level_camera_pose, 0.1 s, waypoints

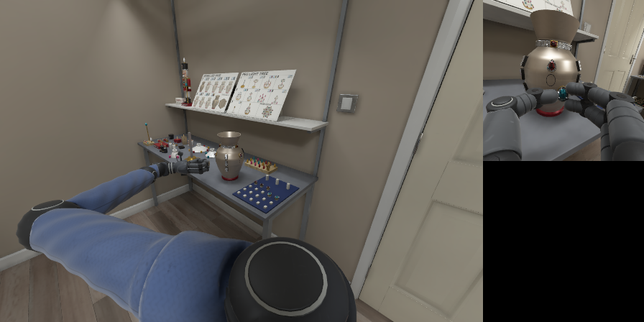R -182 411 945, 96 -2 29, 29 -5 -96, 10, tips 0 -20 159, 15 13 161, -15 13 160. Base. Head -72 22. Camera 1283, 0 39 92, 100 0 0
R455603486596498529529495404010t500500500i500500500m500500500 B500500500 E500500

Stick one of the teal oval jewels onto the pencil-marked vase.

R454602493596488527527500404000t500503499i500496498m500497499 E505501
